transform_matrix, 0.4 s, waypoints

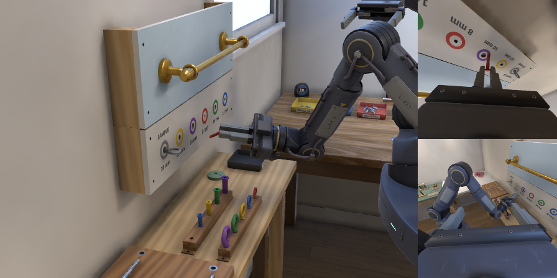R 223 -211 458, 54 77 -35, 82 -58 -2, 110. L 588 -50 221, 98 8 17, 3 85 -53, 12. Camera 519 1079 638, 9 -93 -36, -100 -9 -3
right matrix: 0.216 0.817 0.535 0.223 0.272 -0.577 0.770 -0.211 0.938 -0.021 -0.347 0.458; gripper: 0.110
left matrix: 0.185 0.027 0.982 0.588 -0.522 0.849 0.075 -0.050 -0.832 -0.527 0.172 0.221; gripper: 0.012

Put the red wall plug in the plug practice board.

right matrix: 0.215 0.817 0.535 0.223 0.272 -0.576 0.770 -0.210 0.938 -0.020 -0.347 0.458
left matrix: 0.527 0.155 0.836 0.578 -0.644 0.714 0.275 -0.120 -0.554 -0.683 0.476 0.228; gripper: 0.000
